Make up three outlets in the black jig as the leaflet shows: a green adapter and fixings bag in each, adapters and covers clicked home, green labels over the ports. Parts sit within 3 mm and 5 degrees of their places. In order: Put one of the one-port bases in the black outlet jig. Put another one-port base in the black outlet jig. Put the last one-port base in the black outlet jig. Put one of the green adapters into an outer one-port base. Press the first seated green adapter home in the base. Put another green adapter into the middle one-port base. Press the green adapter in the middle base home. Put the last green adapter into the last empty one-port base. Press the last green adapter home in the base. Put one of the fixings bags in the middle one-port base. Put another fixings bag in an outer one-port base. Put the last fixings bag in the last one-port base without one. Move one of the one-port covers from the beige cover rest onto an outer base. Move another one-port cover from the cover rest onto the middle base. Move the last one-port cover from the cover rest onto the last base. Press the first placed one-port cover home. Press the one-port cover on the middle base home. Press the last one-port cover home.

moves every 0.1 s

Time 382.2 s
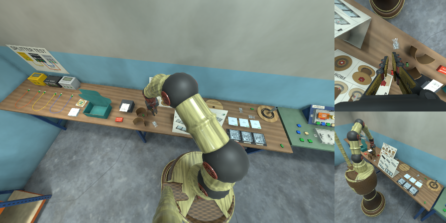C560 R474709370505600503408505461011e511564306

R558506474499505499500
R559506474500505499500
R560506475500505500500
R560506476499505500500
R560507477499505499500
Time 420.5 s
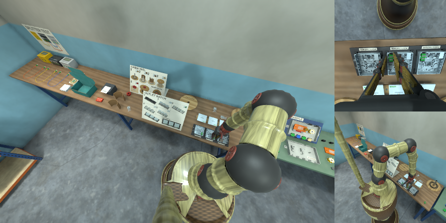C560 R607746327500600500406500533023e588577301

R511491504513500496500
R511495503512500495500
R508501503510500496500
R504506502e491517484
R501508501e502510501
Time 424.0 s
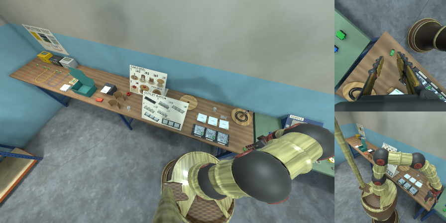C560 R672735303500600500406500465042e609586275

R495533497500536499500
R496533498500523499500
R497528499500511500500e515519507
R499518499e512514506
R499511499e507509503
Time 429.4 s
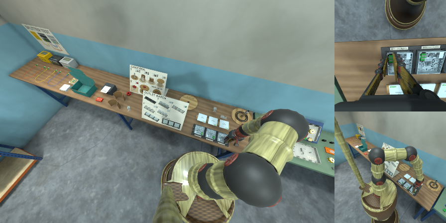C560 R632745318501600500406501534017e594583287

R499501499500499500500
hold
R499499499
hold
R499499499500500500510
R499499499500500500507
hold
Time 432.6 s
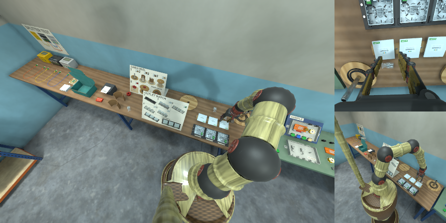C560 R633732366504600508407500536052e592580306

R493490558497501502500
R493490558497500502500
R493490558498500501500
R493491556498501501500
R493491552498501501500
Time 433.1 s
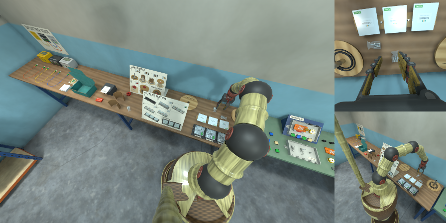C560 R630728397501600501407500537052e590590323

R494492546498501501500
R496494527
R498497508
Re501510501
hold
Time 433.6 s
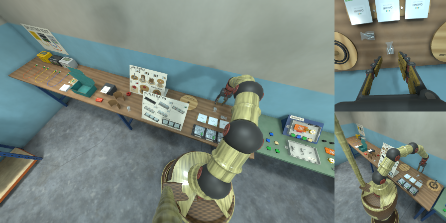C560 R629727407500600500407500538052e590596330

hold
hold
hold
hold
R499498499
hold
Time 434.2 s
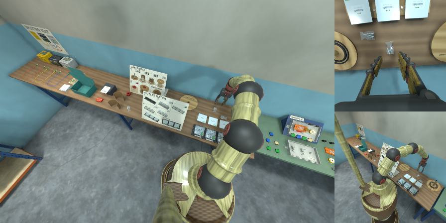C560 R629727407500600500407500538052e590597330

hold
R498507499500499500500
R498517498500498500500
R498527497500497500500
R499531498500497500500
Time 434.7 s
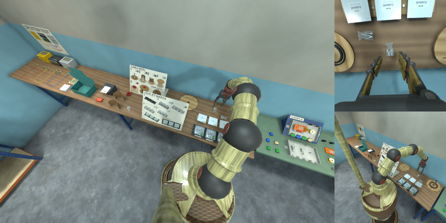C560 R629734407500600500406500535052e591601331

R499534497
R499532498
R499525499
R499517499
R499511498
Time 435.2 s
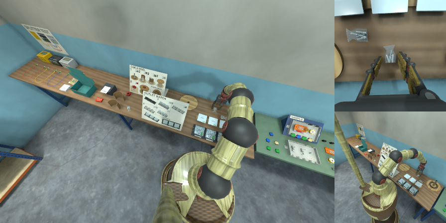C560 R628750406500600499406500534052e592613334

R498507498
R499502499
hold
hold
R499499500500500500490
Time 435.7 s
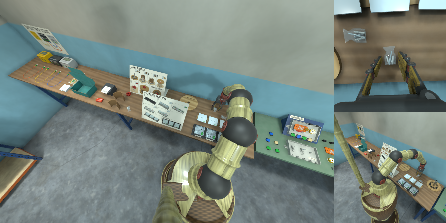C560 R629752407500600500406500534052e592614335

R499498500500501500490
R499497500500501500476
hold
hold
hold
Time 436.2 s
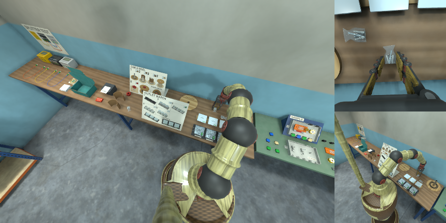C560 R629752407500600499406500535037e592614335

hold
hold
hold
hold
hold
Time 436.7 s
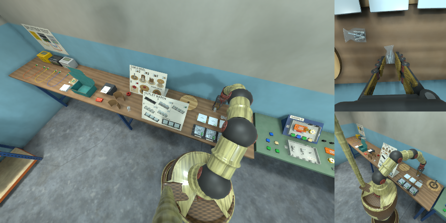C560 R629752407500600499406500535031e592614335

R499496498500500500497
R498487495500498500497
R495477490500494500500
R488473474501483500500e493473485
R481475457500472500500
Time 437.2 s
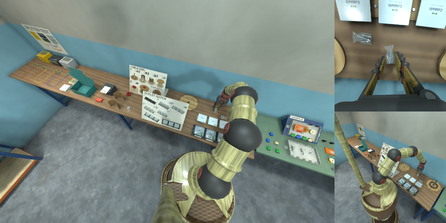C560 R625744398500600500402500518030e590605330

R477480446500466500500
R476484445500463500500
R476489443499462500500
R476491444498463500500
R476493443498463500500
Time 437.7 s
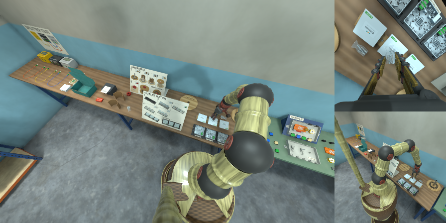C560 R613737370500600500413500452030e584585316

R476494443499462500500
R476496444499463500500
R477499446499465501500
R480505455499470501500
R485510466499477500500
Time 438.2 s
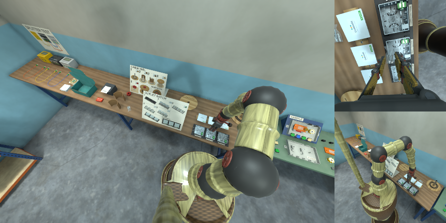C560 R602738344500600501458500409030e580575304

R491512480499487500500
R496511492499495500500
R499506498
hold
hold
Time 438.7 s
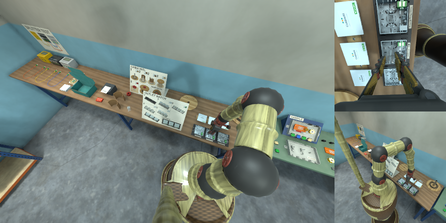C560 R600742340500600500465500406030e579577303

R499498498
hold
hold
R500503499505499499500
R500507498509499497500
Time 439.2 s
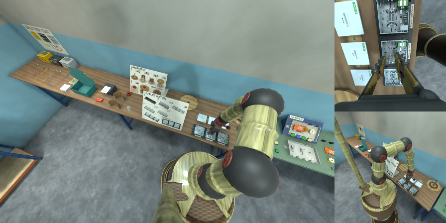C560 R600744340501600504466504406030e580577303

R500509496
R500508498
R500505500501500499500
hold
hold
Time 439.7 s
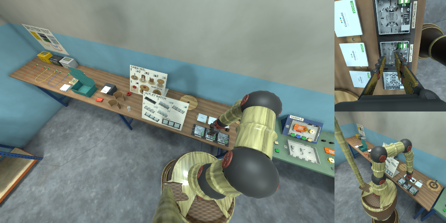C560 R600747340503600508466508406030e580580302

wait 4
R500498499
hold
hold
hold
R499498499500500500511
hold
hold
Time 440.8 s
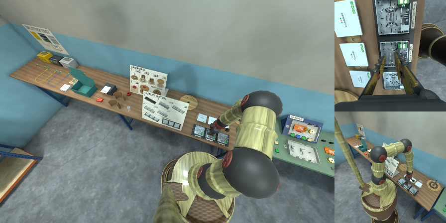C560 R600747340503600508466508406030e580579302

R500499499
hold
hold
hold
hold
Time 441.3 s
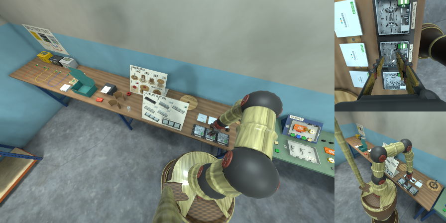C560 R601747340503600508466508406042e580580303

R499496499
R499493499
R499488499
R500484499
R500486499
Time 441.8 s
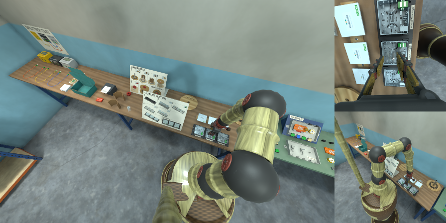C560 R601742340503600508466509406042e579576300

hold
hold
hold
hold
R506485506500500500504
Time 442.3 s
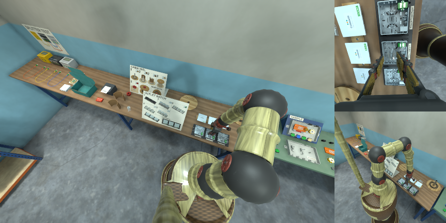C560 R601741340503600508466508406042e579575300

R515473515
R527469527499501501500
R536474537497502501500
R543478544497503501500
R544482545498502501500
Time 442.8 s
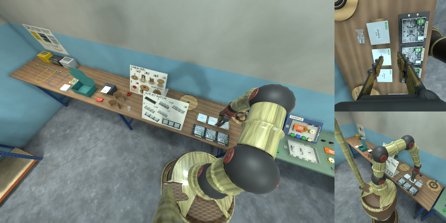C560 R618728358501600504463504407046e583572303

R543484544498502501500
R542486542498502500500
R540490539498502500500
R535496535499502500500
R525505526
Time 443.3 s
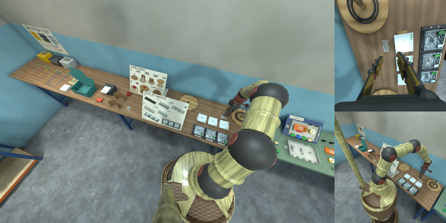C560 R639724379499600500460500409045e594583314

R514511515500501500500
R505507506
R501500501501500499500
hold
hold
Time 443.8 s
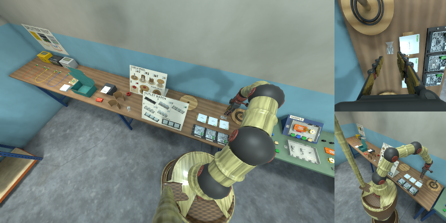C560 R642727382499600500459499409046e597588317

hold
hold
R499508499
R499517499
R499527498
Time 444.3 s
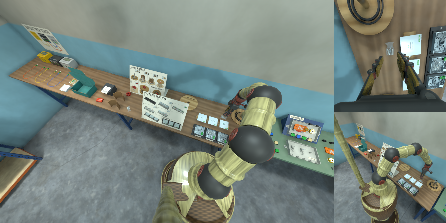C560 R642732382499600500459499409046e598591318

R500532499500501499500
R500535498
R499533499
R499526499
R499518499
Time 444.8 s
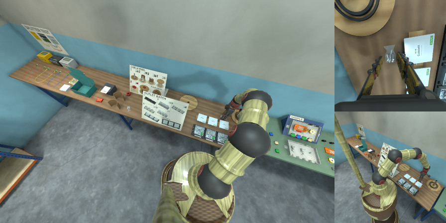C560 R642750382500600499458499409046e600603322

R499511499
R499507498
hold
R499502499
hold
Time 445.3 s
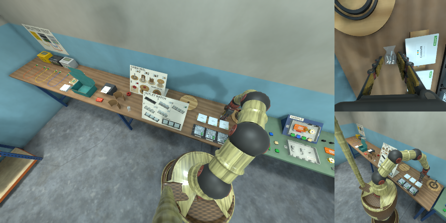C560 R643752383500600499458499409046e602606324

hold
R498500498501500499490
R498499498501501499490
R498499498500501500482
Re498506499
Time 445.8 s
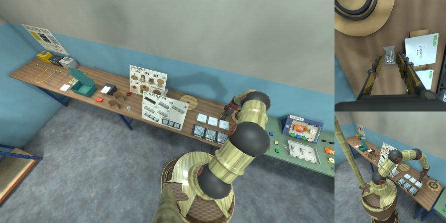C560 R642752382500600500458500409043e601606323

hold
hold
hold
hold
hold
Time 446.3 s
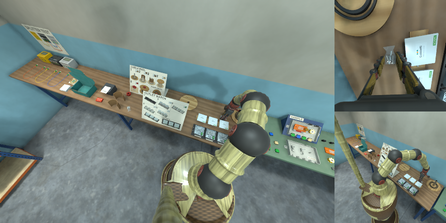C560 R642752382500600500458500409037e601606323

R498497499
R498486498
R497474494
R494463481
R488461465500498500500
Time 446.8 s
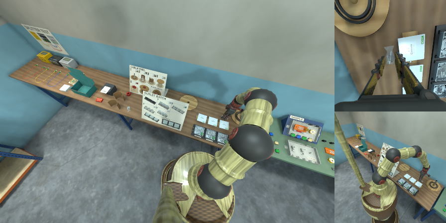C560 R640741376501600500458500409030e598597318

R484469453
R482481445500498500500
R481492443499497500500e491478473
R481497443499497501500e492484473
R481502443499497501500
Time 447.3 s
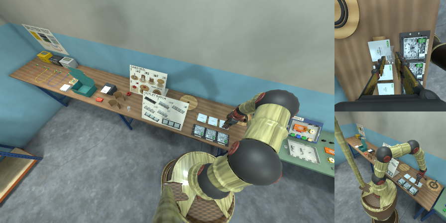C560 R631734348501600501463501407030e593579303

R482505446499498500500
R484511455498498500500
R489515467
R494515482
R498512493
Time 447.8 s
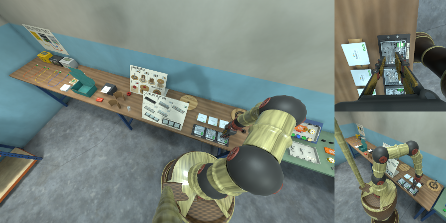C560 R626741331500600500465500406030e593578297

R499506498500500500500
hold
R498498498
hold
hold
